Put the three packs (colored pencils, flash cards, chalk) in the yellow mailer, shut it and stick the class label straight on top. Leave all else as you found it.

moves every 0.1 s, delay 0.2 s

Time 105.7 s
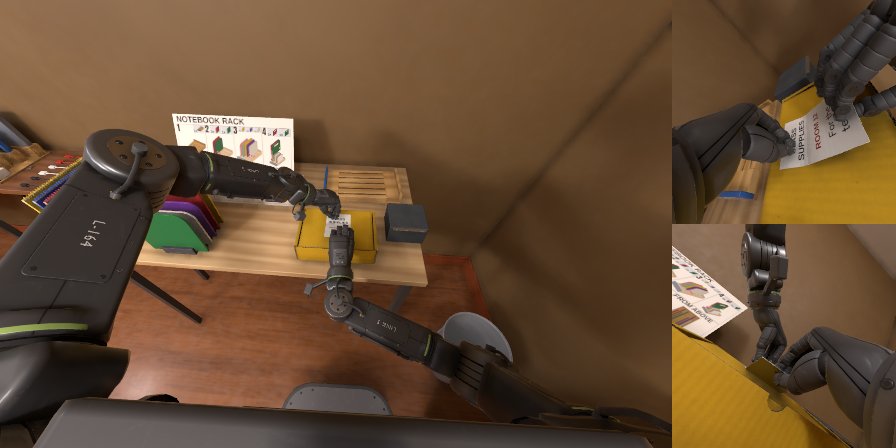C549 R497628346500547588503412547000t510533603i516543604m504543603r490559602l477560592e564623262 L495631367516598507409518463000t512460604i518455605m503458605r490458602l477456592e427550311 E503550

Lm501507497
hold
hold
hold
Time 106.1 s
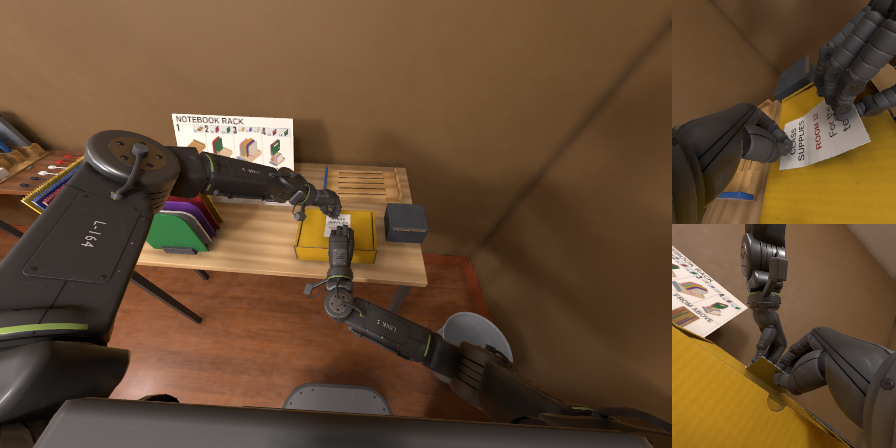C549 R497628346500547588503412547000t510533603i516543604m504543603r490559602l477560592e564623262 L495632367517598507409518463000t512458603i515453605m504459604r490458602l477456592e426550311 E503550

R500500500
hold
hold
hold
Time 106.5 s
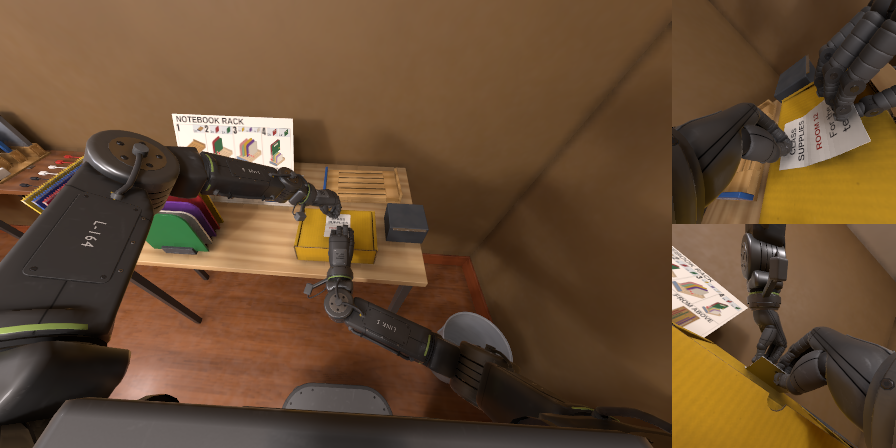C549 R497628346500547588503412547000t510533603i516543604m504543603r490559602l477560592e564623262 L495632367516598507409518463000t512458603i515453605m504459604r490458602l477456592e426550311 E503550

Rt500501500i501500500m500500501
R500499499t501500500i500499500m500499500
Rt500499500i500501500m500501500r500501500l500501500
Rt500498500i500502500m500502500r500502500l500502500
